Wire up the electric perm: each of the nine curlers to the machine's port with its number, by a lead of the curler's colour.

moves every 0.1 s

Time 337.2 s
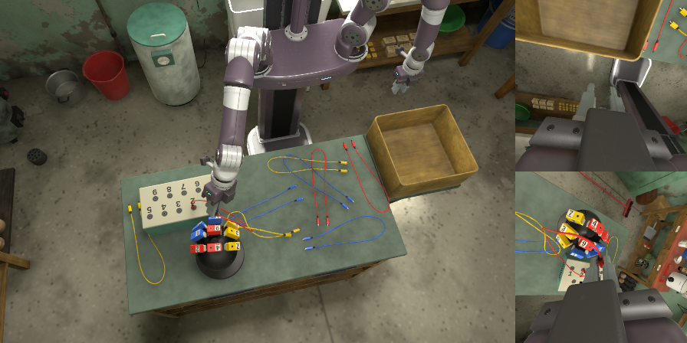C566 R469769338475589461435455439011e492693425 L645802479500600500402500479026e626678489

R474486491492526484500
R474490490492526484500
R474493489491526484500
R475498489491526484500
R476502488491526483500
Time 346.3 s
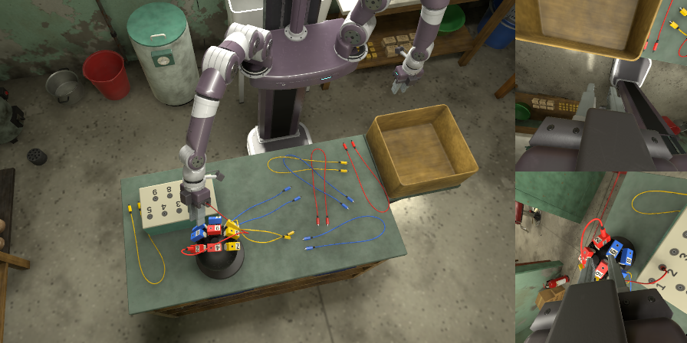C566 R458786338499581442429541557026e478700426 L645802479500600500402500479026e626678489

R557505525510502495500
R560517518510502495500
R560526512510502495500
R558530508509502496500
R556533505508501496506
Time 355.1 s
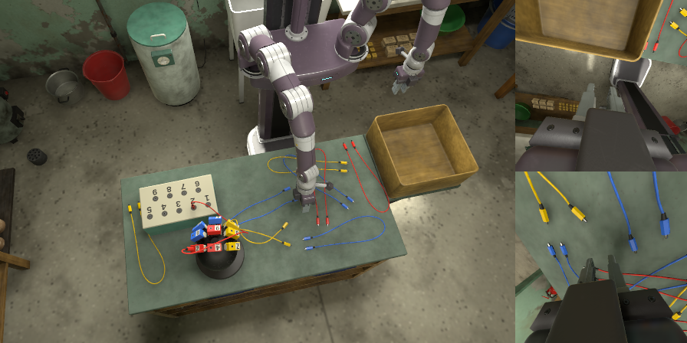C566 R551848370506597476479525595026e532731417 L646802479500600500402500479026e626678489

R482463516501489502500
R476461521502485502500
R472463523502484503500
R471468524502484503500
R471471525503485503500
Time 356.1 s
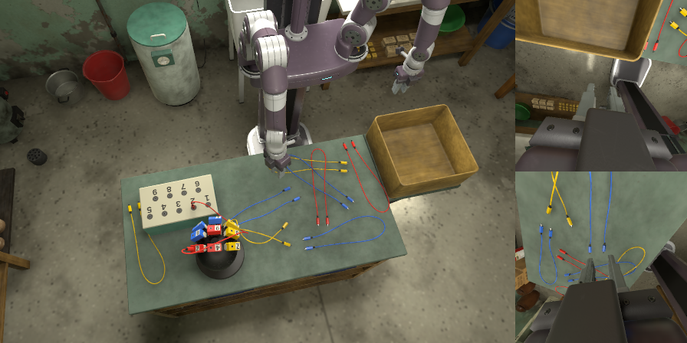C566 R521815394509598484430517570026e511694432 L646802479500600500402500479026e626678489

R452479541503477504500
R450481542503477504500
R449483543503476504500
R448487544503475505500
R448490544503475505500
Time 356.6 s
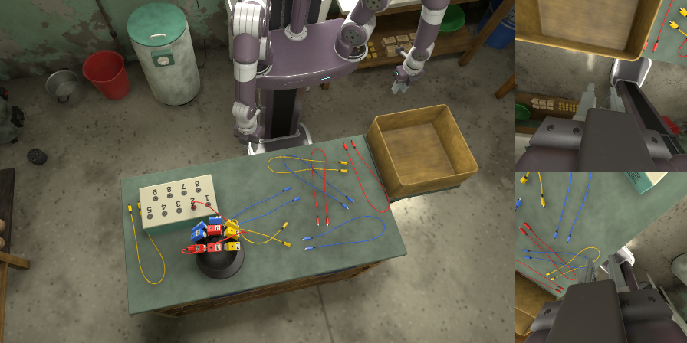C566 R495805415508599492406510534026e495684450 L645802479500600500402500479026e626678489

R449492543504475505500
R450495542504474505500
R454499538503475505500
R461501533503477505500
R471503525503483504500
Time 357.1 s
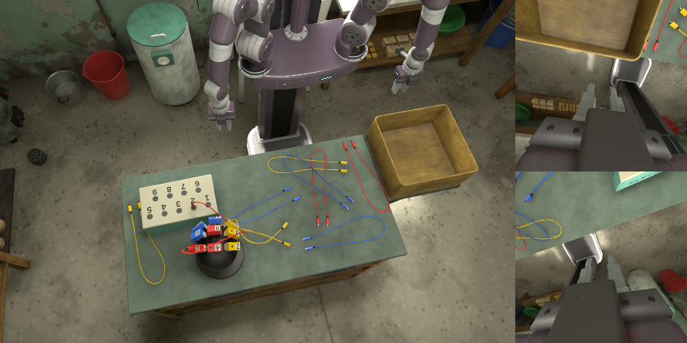C566 R470802435503600498401503489026e484681461 L645802479500600500402500479026e626678489

R480503518502489503500
R489502509
R496500503501498502500
R499500501501499501500
hold
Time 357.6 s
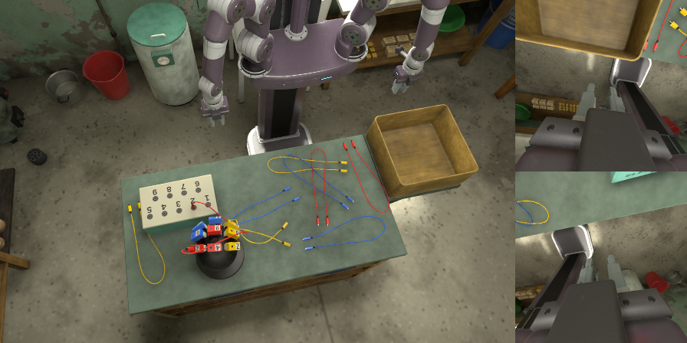C566 R465803440501600500402500479026e482682462 L645802479500600500402500479026e626678489

hold
B500499500
B500490500
B501475500
B501462500
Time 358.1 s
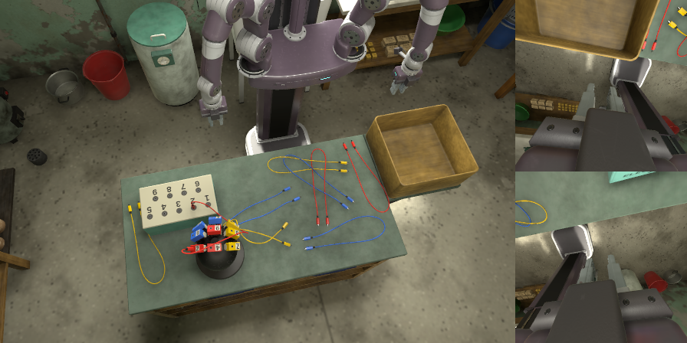C566 R462803439500600500402500479026e477682461 L643803478499600500402499479026e621678488

B501456500
B501458499
B501469499
B500487500
hold
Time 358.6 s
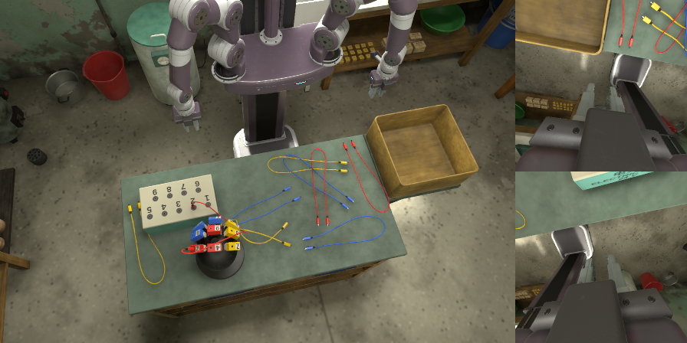C566 R440804434501600500402502479026e460682457 L621801473501600500402501479026e604678484

hold
hold
hold
hold
hold
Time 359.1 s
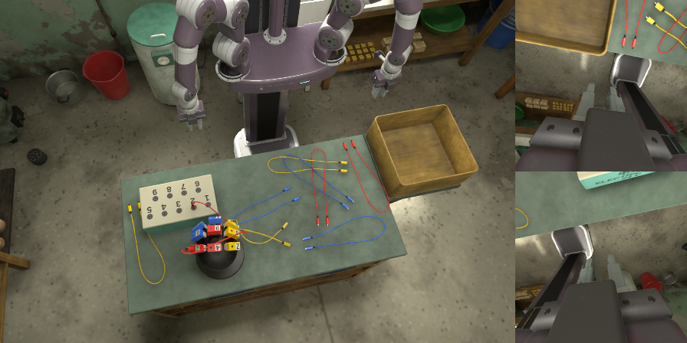C566 R444803435500600500402500479026e460682457 L624802474500600500402500479026e604678484

hold
hold
R506501496501503499518
R510504489501506498500
R514507482503512495500
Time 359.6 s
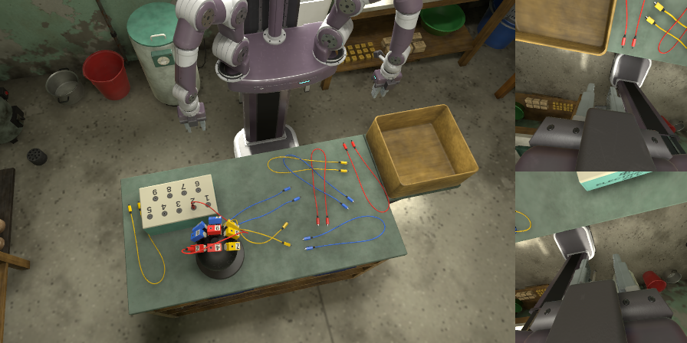C566 R445804432502600501401502483044e460683454 L624802474500600500402500479026e604678484

R519508477504519492500
R526510470505524491500
R532511464506527490500
R536512460506529489500
R538513458506530488500
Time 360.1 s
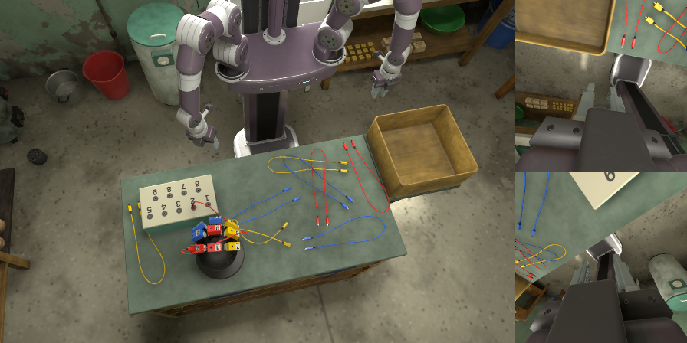C566 R460810416519598507405517528044e461690439 L624802474500600500402500479026e604678484

R538513457505530488500
R539513455505529488500
R540513454505529488500
R540514454505530488500
R541514454505530488500
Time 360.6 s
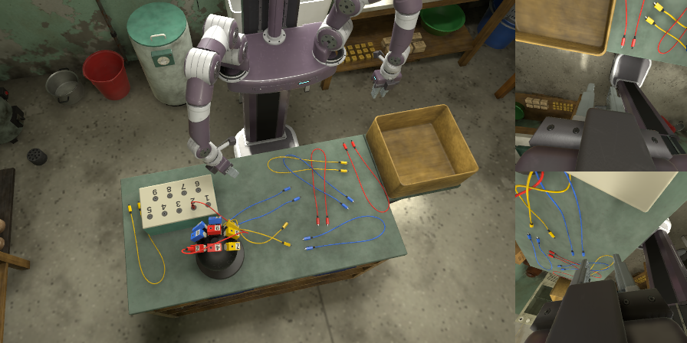C566 R482818392541591502438526574044e465704423 L624802474500600500402500479026e604678484

R541514453505530488500
R540515454505530488500
R540516454505530488500
R540517454505530488500
R540518454505530489500
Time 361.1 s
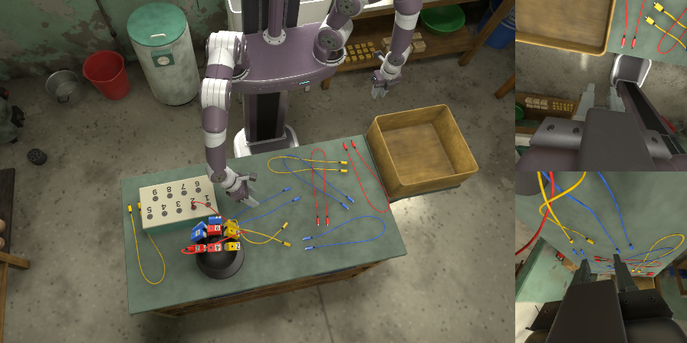C566 R505828367556582486492522597044e474721411 L624802473500600500402500479026e604678484

R539520456505530489500
R538521457505530489500
R536525458505530489500
R534527460505529489500
R530529466504526490500
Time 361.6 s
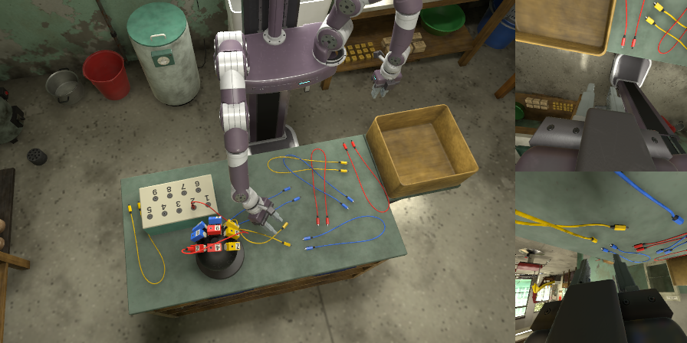C566 R525841345558574465546506589044e487742406 L624802474500600500402500479026e604678484

R524529473503521492500
R515527482501512496500
R508522490
R503512495
hold
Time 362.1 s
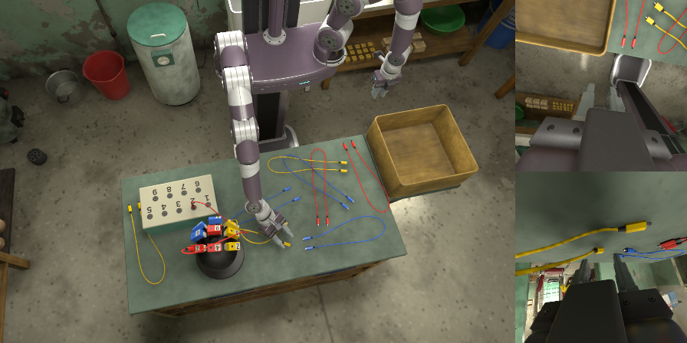C566 R533854337555571457562500579044e493759406 L624802474500600500402500479026e604678484

hold
hold
R499500500500500500487
R500501499500499500500
R501502498
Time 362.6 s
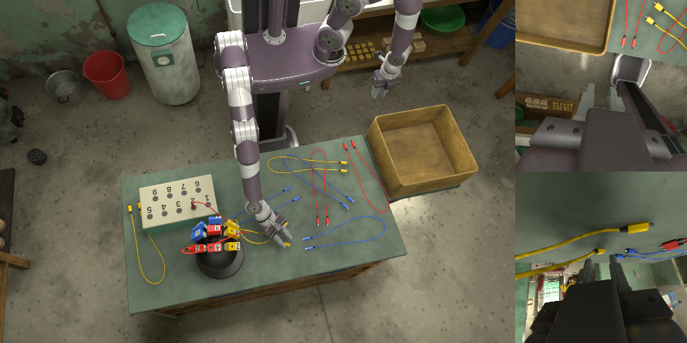C566 R534854336555571457562500579031e493760406 L624802474500600500402500479026e604678484

R502503498499498499500
R502503498
R502503498500498500500
R502503498500498500500
R501504499
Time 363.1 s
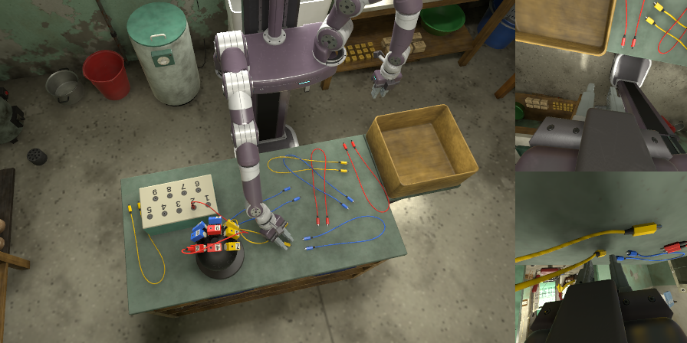C566 R535857334557571458559500581031e493766406 L624802474500600500402500479026e604678484

R500503500
R500503501
R500503500
R499504501
R499504501
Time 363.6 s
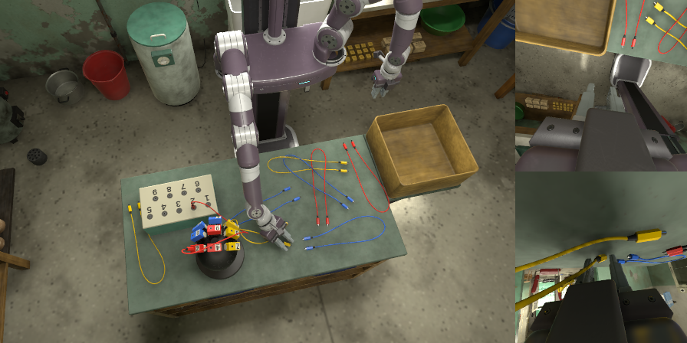C566 R535859334557571458559500581031e493769407 L624802474500600500402500479026e604678484

R499504501
R499503501
R499503501
R499504501
R499499501
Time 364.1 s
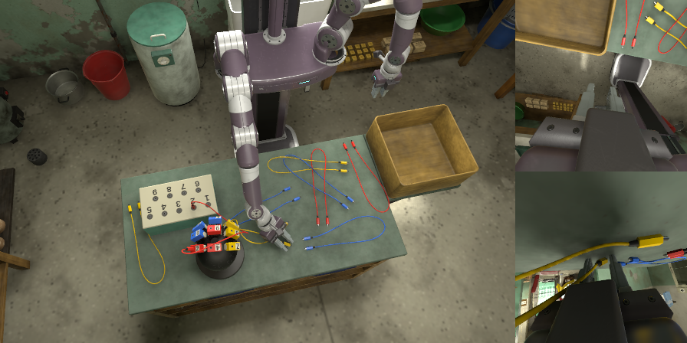C566 R535861334558570458559500581031e492772408 L624802474500600500402500479026e604678484

hold
hold
hold
hold
hold
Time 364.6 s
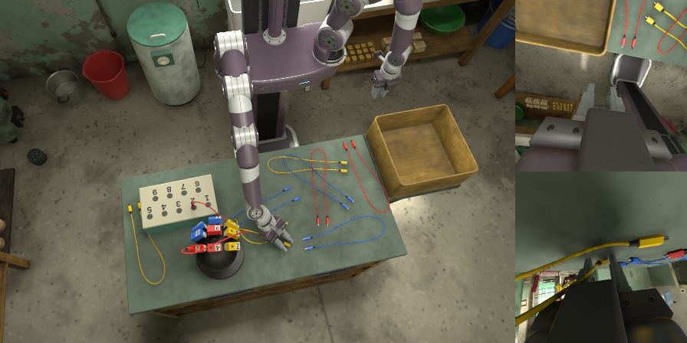C566 R535861334557571458559500581031e492771407 L624802474500600500402500479026e604678484

R500499501500500500469
hold
hold
hold
hold
hold
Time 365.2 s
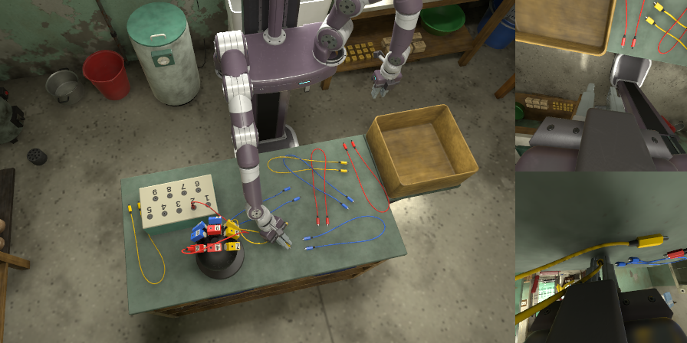C566 R535861334557571458559500581010e492771407 L624802474500600500402500479026e604678484

R498490502
R496479505
R491468511500499499500
R486465520501498499500
R477473534501498498500
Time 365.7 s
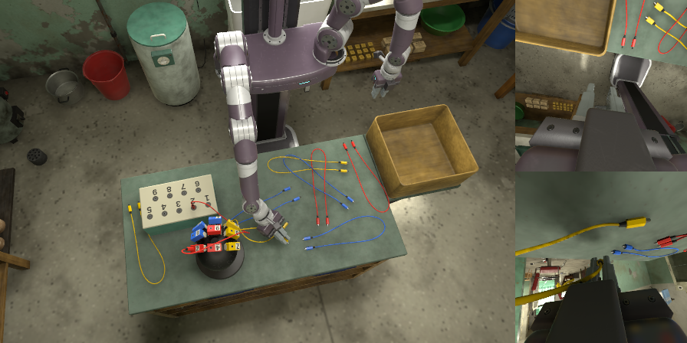C566 R532849338558570458558500581010e491754405 L624802473500600500402500479026e604678484

R471487546501498497500
R471503546500499498500
R476516538499501499500
R484522526498501500500
R491521515
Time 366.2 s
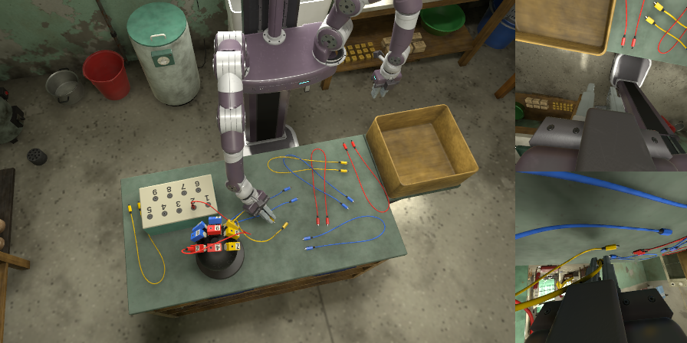C566 R519852358560568458558499581010e482749410 L624802474500600500402500479026e604678484

R496513507499501501500
hold
R499499501
hold
hold
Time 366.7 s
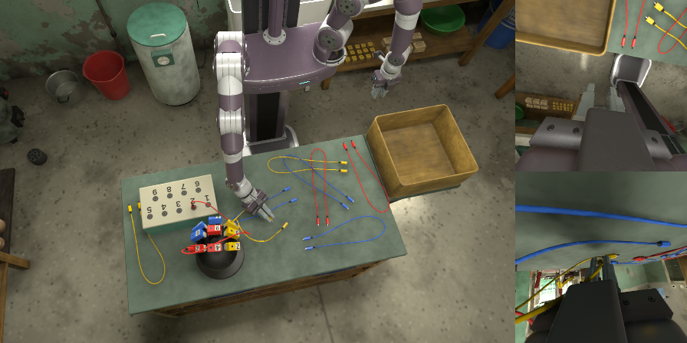C566 R518856360559568457559501581010e482751411 L624802474500600500402500479026e604678484

R500501500
R500503500
R500503501
R499503501
R499504501
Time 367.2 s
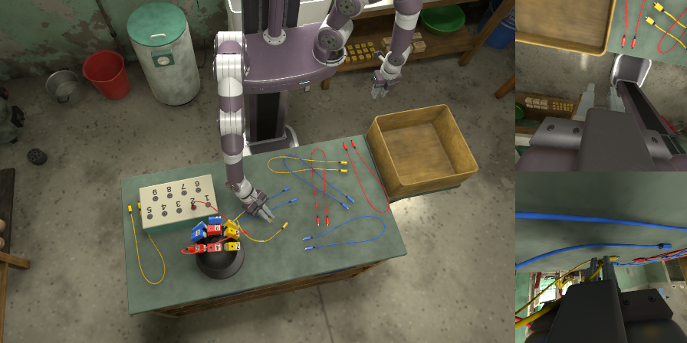C566 R518857360559568457559500581010e482753411 L624802474500600500402500479026e604678484

R499504501
R500503501
R500503501
R500504501
R499504501501500500500
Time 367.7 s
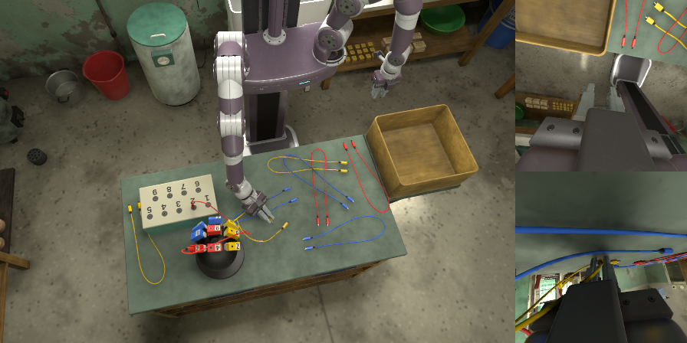C566 R518860360559568457559500581010e482756411 L624802474500600500402500479026e604678484

R499504501
R500504501
R500499501
hold
hold
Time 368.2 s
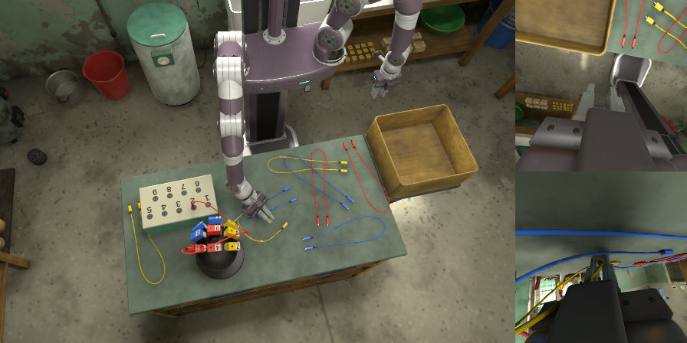C566 R518860360559569457559500581010e482756411 L624802474500600500402500479026e604678484

hold
hold
R499499501
R499499501500500499516
hold
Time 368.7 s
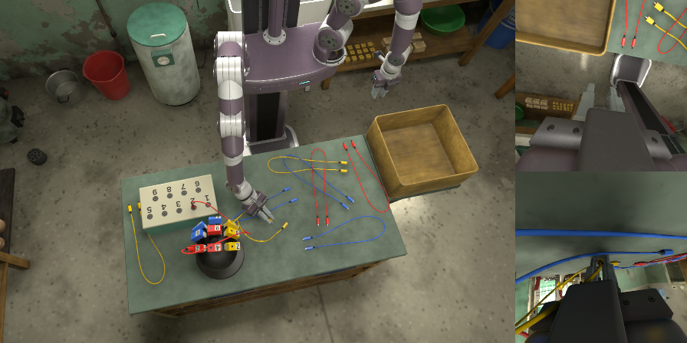C566 R518860360559568458559499581021e482756411 L624802474500600500402500479026e604678484

hold
hold
R500497500
R500492500
R500486501500500500518
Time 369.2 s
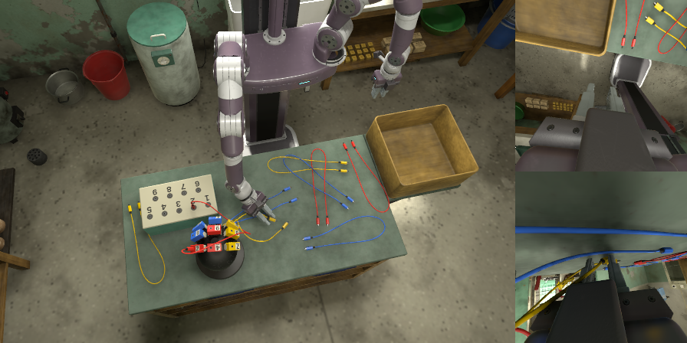C566 R518859360559568457559499581026e482755411 L624802473500600500402500479026e604678484

R499483502
R500485502
R500491500
hold
hold
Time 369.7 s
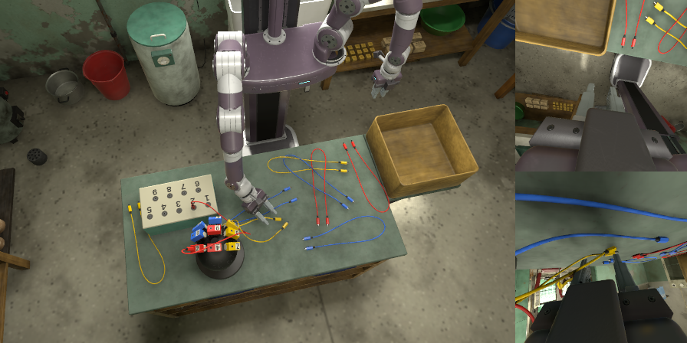C566 R518854360559568457559499581044e482749411 L624802474500600500402500479026e604678484

hold
R498491502
R496485504500500501500
R494489506500500502500
R493498506501499502500
